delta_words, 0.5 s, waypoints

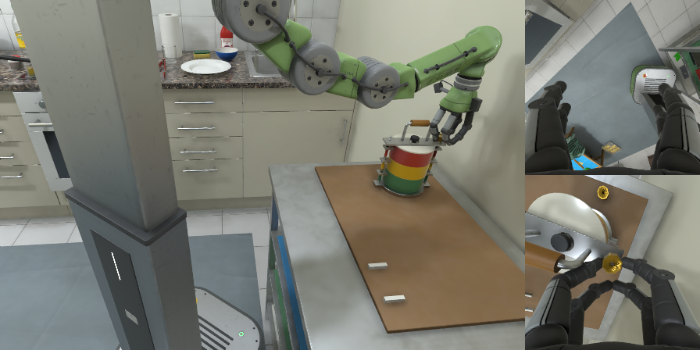R 533 441 865, 0 100 1, 91 0 42, 21, tips 18 -18 147, 18 19 146, -18 6 142, -18 -7 143. L -450 433 1236, 0 100 0, 83 0 -55, 126, tips 18 74 147, 18 -74 147, -18 -74 147, -18 74 147. Base. Camera 629, 2 56 83, 100 -3 0

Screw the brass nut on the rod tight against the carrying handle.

R right 9 up 1 away 8 ccw 37 open 5t500497500i500503501m500504500r500496500 L right 0 tipaway 0 B500500500
